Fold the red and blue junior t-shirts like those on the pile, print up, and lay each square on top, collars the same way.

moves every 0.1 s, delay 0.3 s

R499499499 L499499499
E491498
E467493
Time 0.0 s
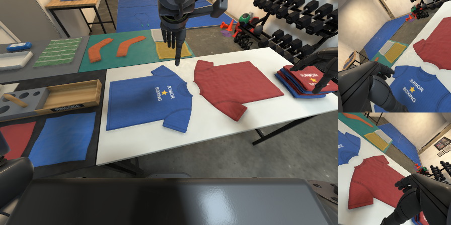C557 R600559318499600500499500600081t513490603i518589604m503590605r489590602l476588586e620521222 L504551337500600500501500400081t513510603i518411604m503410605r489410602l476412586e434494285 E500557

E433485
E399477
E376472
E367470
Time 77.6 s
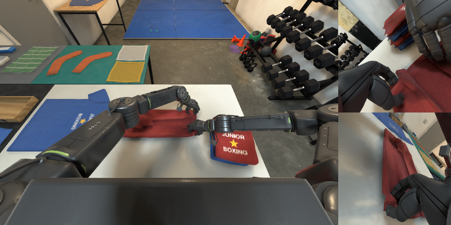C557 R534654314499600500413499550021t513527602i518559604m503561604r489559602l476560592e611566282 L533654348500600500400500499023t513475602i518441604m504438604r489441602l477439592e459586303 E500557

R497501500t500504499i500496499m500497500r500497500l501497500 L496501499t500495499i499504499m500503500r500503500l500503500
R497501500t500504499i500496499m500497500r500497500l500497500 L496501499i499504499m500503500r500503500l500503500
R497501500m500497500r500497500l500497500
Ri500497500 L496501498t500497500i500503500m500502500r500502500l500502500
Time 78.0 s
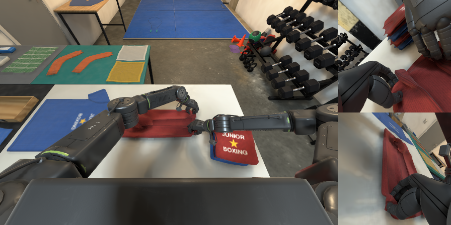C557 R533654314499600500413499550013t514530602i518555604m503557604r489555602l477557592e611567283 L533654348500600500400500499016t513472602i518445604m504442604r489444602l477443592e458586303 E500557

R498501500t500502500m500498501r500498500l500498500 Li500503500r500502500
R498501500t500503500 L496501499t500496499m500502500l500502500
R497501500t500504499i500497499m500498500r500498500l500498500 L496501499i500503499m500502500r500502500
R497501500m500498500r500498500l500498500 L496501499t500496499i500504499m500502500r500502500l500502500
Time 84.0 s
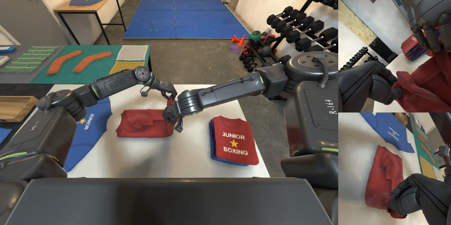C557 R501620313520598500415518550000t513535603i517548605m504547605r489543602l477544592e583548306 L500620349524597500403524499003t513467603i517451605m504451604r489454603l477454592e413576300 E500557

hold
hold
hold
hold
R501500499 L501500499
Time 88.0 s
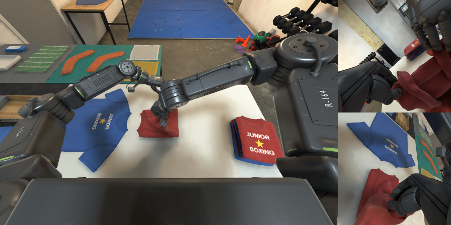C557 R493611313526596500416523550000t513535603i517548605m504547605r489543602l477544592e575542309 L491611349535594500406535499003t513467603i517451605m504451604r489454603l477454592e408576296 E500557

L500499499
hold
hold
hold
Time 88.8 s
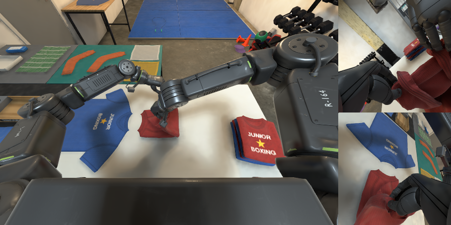C557 R491611313526597500416522550000t513535603i517548605m504547605r489543602l477544592e572542309 L490611349534594500406534499003t513467603i517451605m504451604r489454603l477454592e406576296 E500557

R497501499 L497501499500500499500
R495503499500500499500 L494503499500500498500
R492505499 L491505499500500497500
R489506498500499498500 L489506499500500497500
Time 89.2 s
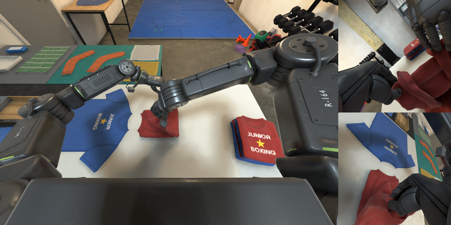C557 R491611313526597500416522550000t513535603i517548605m504547605r489543602l477544592e572542310 L490611349534594500406534499003t513467603i517451605m504451604r489454603l477454592e405576296 E500557

R487508498500499498500 L487508498500500496500
R486509499500499498500 L486509498501500496500
R485510499500499498500 L484510499501500495500
R484511499500499498500 L484511499500500495500
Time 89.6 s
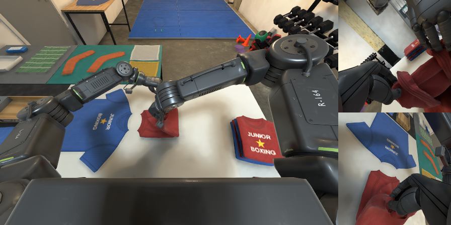C557 R488613313528596500416524549000t513535603i517548605m504547605r489543602l477544592e567543311 L487613349538593500407538499003t513467603i517451605m504451604r489454603l477454592e404578293 E500557

R483513498500499497500 L483513499500500495500
R482514499500499497500 L482514499500500495500
R482515499500498497500 L482515499500500495500
R482516499 L482516499500500495500
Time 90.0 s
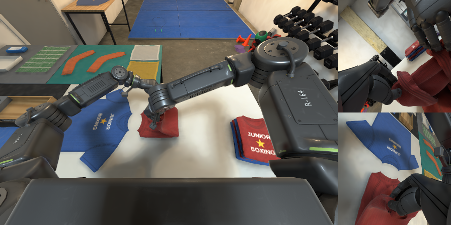C557 R483617313530595500417527548000t513535603i517548605m504547605r489543602l477544592e561546312 L482617349543590500410543499003t513467603i517451605m504451604r489454603l477454592e402582290 E500557

R483517498500498498500 L483517498500500495500
R483517498500499498500 L483518498500500495500
R484518498500499497500 L484518498500500495500
R484518499500499497500e476510499 L484519498500500495500e502509496
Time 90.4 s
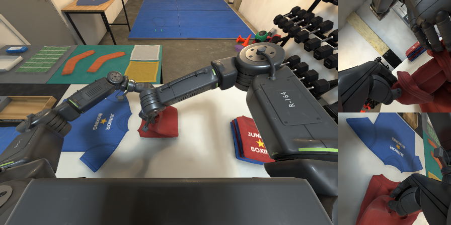C557 R477622313533594500417529547000t513535603i517548605m504547605r489543602l477544592e553549313 L476622349548588500412548499003t513467603i517451605m504451604r489454603l477454592e400586287 E500557

R485519499499498498500 L485519499500500495500
R485519499499498498500e482517498 L485520498500500496500
R486519499e485526497 L487519498500500496500
R487519499500499498500e488531496 L487519498500500497500
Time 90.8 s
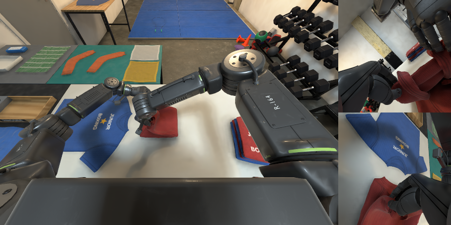C557 R471628312537593500417533545000t513535603i517548605m504547605r489543602l477544592e545553313 L470628349554584500416554499003t513467603i517451605m504451604r489454603l477454592e401589284 E500557

R488518499500499498500e488535494 L488518498500500496500
R490519499500499498500e489535493 L489518498
R490518499500499498500e491530493 L491518498500500497500
R491517498e491525493 L492517498501500498500
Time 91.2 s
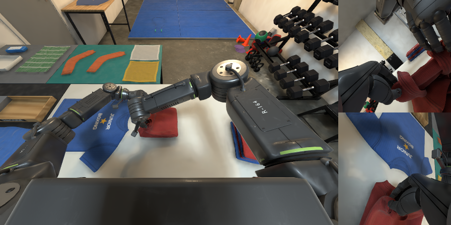C557 R467634313539592500417535544000t513535603i517548605m504547605r489543602l477544592e540562311 L466635349557582500418557499003t513467603i517451605m504451604r489454603l477454592e402592283 E500557

R492515499500499499500e491521493 L493515498500500498500
R494513498500499499500e493517494 L494513498500500498500
R495511499500499499500e494517494 L495511498
R496509499e495516494 L496509499
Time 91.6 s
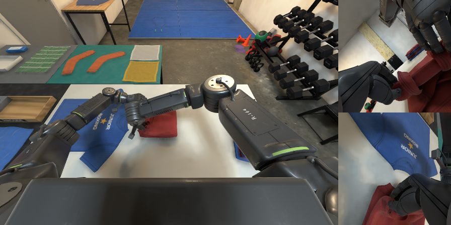C557 R463640312541591500418537543000t513535603i517548605m504547605r489543602l477544592e537571309 L462641349560580501420560499003t513467603i517451605m504451604r489454603l477454592e404595283 E500557

R498506499 L497506499
hold
hold
hold
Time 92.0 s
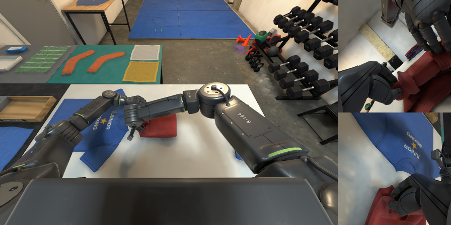C557 R462644312542591500418538542000t513535603i517548605m504547605r489543602l477544592e536576307 L461644348561579500421561499003t513467603i517451605m504451604r489454603l477454592e406596283 E500557

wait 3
L502498499
R502499499
L502498499500500499500
hold
hold
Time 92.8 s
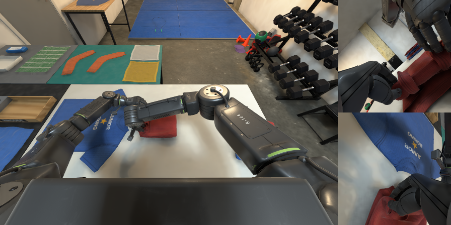C557 R462644312542591500417538542000t513535603i517548605m504547605r489543602l477544592e536576307 L461645348561579500421561499003t513467603i517451605m504451604r489454603l477454592e406596283 E500557

hold
hold
hold
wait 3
L501499499501500502500
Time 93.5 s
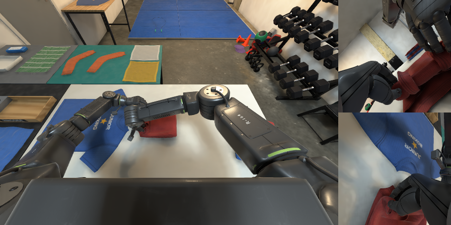C557 R462644312542591500417538542000t513535603i517548605m504547605r489543602l477544592e536576307 L461644349562579500421562499003t513467603i517451605m504451604r489454603l477454592e407596284 E500557

R501500499500500502500t500504499i500496499m500499500r500502500l500502500e504508498 L501500499501500503500t500493498
Rt500498500i500500499m500501500r500505500l500505500e506512497 L501500499500500504500t500496499i500504499m500501500r500499499l500498500
R501500499500500503500t500493501i500503500m500503501r500508500l500506500 L501500499500500503500t500503501i500499500m500498501r500495500l500494500
R501500499500500503500t500491501i500506500m500506500r500509500l500508500e507514496 L501499499500500503500t499507501i501497500m500497500r500493500l499492500
R501500499500500503500t500493501i501504501m500504501r500505500l500505500e507513496 L501500499500500504500t499507501i501496500m500497500r500494500l500494500
R501501499500500503500t500494500i500505500m500505500r500505500l500507500e508513496 L501500499500500504500t499509501i500495500m500496500r500494500l500494500
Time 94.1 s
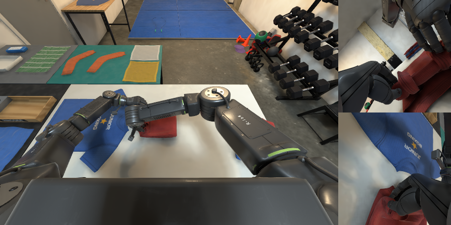C557 R462644312540592500417536542003t513533604i517548605m503548605r489547602l477549592e537579307 L461645349559581500419559499004t513467603i517451605m504450605r489453602l477452592e406596284 E500557

R502501498500500503500t500497500i500502500m500502500l500504500e507511496 L502500499500500504500t500504500i500497500r500497500
R501501498500500504500t500495500i500505500m500505500r500505500l500506500e507509497 L502500499500500504500t500505500i500495500m500495500r500495500l500495500
L501500499500500504500i500497500
R501500499501500504500 L500500498500500504500
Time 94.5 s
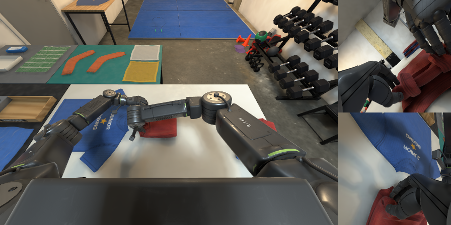C557 R462645312537593500416534542017t513525604i517554605m503554605r489554602l477556592e540583305 L461645349556583500417556499018t512476604i518446605m504446605r489446602l477444592e405595284 E500557

R500500499500500504500 L500500498500500505500
R500501499500500505500 L500500499500500506500
R499502499500500505500 L499501499500500507500
R498502499500499506500 L498501499501500508500
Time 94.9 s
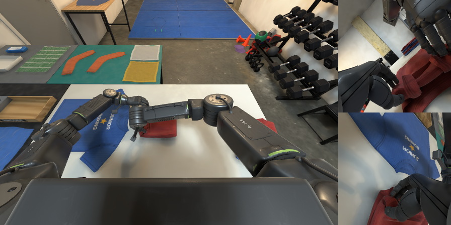C557 R462645312533594500414530542024t513521604i518558605m503558605r489558602l477560592e542585305 L461645349552585500415552499024t512479604i518443605m504442605r489442602l477441592e404594283 E500557

R497502499500499506500 L497502499501500509500
R496502499500499507500 L496502499500500510500
R496502499500500507500 L496502499500500510500
R495502499500499507500 L495501499500500509500
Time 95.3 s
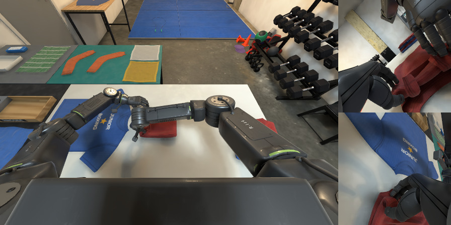C557 R460646312527596500412525541024t513521604i518558605m503558605r489558602l477560592e544586304 L460646349544590501410544499024t512479604i518443605m504442605r489442602l477441592e403592284 E500557

R494501499500499507500 L494500499500500509500
R492501499500499506500 L492500499500500508500
R491500499500499506500 L491500499500500508500
R488500499500498505500 L489500498500500507500
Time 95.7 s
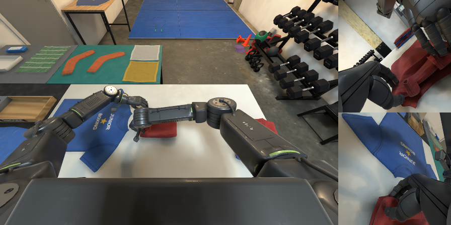C557 R458647312520598500410518540024t513521604i518558605m503558605r489558602l477560592e545588304 L457647349534594500406534499024t512479604i518443605m504442605r489442602l477441592e401590284 E500557

R486500499500498505500 L486499499500500506500
R486500499500498505500 L486499499500500505500
R487499499500498505500 L486499499500500505500
R491499499500499504500 L491499499500500505500
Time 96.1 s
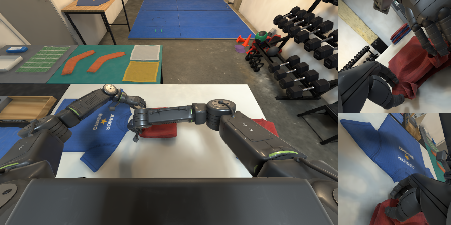C557 R454647312514599500409513539024t513521604i518558605m503558605r489558602l477560592e544589303 L453648348527596500404527499024t512479604i518443605m504442605r489442602l477441592e399588284 E500557

R494498499500499504500t500499500i500501500m500501500r500501500l500501500 L495498499500500505500t500501500i500499500m500499500r500499500l500498500
R498496500500500504500 L499495499500500505500e498492503
R500493500500501504500t500498500i500502500m500502500r500502500l500502500 L500492500500499505500t500503500i500497500m500498500r500497500l500497500e497491503
R502489501500502504500t500498500i500502500m500502500r500502500l500502500 L501488501500499505500m500498500e496489502
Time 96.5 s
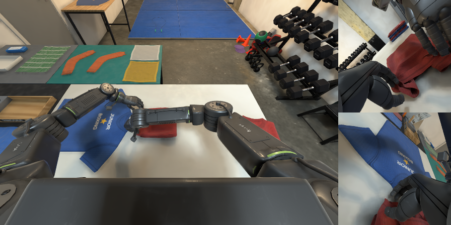C557 R450647312509600500408509537024t513521604i518558605m503558605r489558602l477560592e543590302 L450648349521598500402521499024t512479604i518443605m504442605r489442602l477440592e398587284 E500557

R503486501500502503500t500497500i500502500m500502500r500503500l500502500 L501485501500498504500t500503500i500497500m500497500r500497500l500497500e496490502
R504483502500503503500t500496500i500503500m500503500r500503500l500503500 L501483501500498504500t500503500i500497500m500497500r500497500
R504481502500503503500t500497500i500502500 L502481502500498504500i500497500m500497500l500497500
R505481502500504503500t500496500i500504500m500504500r500504500l500504500 L501480502500498504500t501504500i500497500m500497500r500497500l500497500
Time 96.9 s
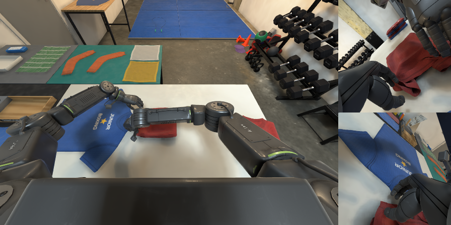C557 R450644313505600500408505538029t513519604i518560605m503560605r489560602l477562592e544590302 L449645349516599500401516498030t512482604i518440605m504440605r489439602l477437592e396583284 E500557

R505480501500504502500t500498500i500502500m500502500r500502500l500502500 L501479502500498503500
R506481501501504502500t500496500i500504500m500504500r500504500l500504500 L501480502500497503500t500504500i500497500m500497500r500497500l500497500
R506482501501503502500t500498500i500502500m500502500r500502500l500502500 L501482502r500497500
R506485501500503501500t500497500i500503500m500503500r500503500l500503500 L502484501500498502500t500503500i500497500m500497500r500497500l500497500
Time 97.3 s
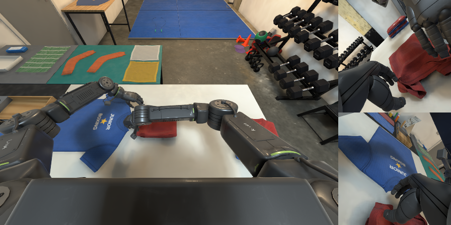C557 R451639314502600500409502542036t512515604i518564605m503564606r489564602l477566592e547589303 L449639350512599500401512495037t513485604i518436605m504436605r489436602l476434592e395580285 E500557

R506487502500503501500 L502486501500498502500
R506491502500504501500t500498500 L503490502
R508495504500506500500 L504494503500498501500
R511497506500508500500 L506497504
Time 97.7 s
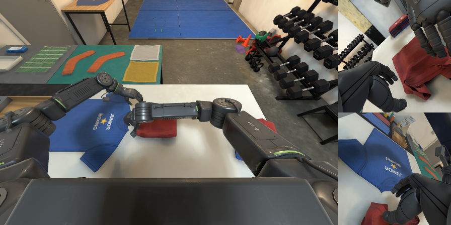C557 R453633314500600500411500546042t512512604i518567605m503567606r489567602l476569592e549588304 L449634351509600501401509493043t513489604i518433605m504433605r489433602l476431592e394578285 E500557

R513498508500510500500e508499501 L508499505500498501500
R514499509500512500500 L509499506500497501500
R515499511500513500500 L510499507500496501500
R517499512500515500500 L510499508500496501500
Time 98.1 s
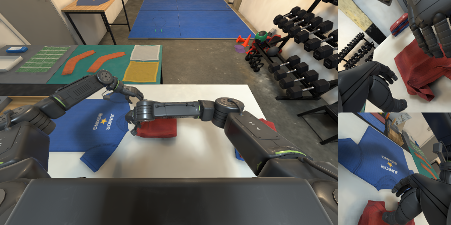C557 R456632316500600500415500552044t512511604i518567605m503567606r489568602l476569592e551588304 L450632352508600501401508491044t513489604i518433605m504432605r489432602l476430592e395577286 E500557

R519499513500516500500 L511499508500496501500
R521499513501517500500 L512498509500496501500
R522499514501518500500 L513498510500496501500
R523499515500519500500e510496501 L513498511501496501500
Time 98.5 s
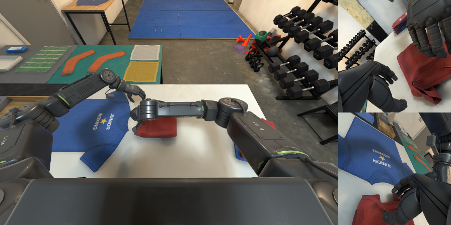C557 R461632320500600500424500566044t512511604i518567605m503567606r489568602l476569592e555588304 L453632355507600501401507487044t513489604i518433605m504432605r489432602l476430592e397577288 E500557

R523499516500520500500e509489505 L514499511501495501500
R524499518500521500500e509483508 L514499511500495501500
R524499517500521500500e508482508 L514499512500495501500e513497512
R525498518500521500500e508481508 L515498512500495501500
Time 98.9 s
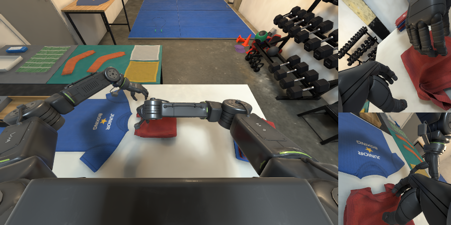C557 R468632326500600500440500580044t512511604i518567605m503567606r489568602l476569592e558588304 L457632359506600501402506482044t513489604i518433605m504432605r489432602l476430592e400577291 E500557

R526498518500521500500e507481507 L515498513500495502500
R526498518500522499500e506481507 L516498512500495502500
R525499518500522499500e504481507 L515498512500494501500
R525499518501522499500e503480507 L515498512500494501500
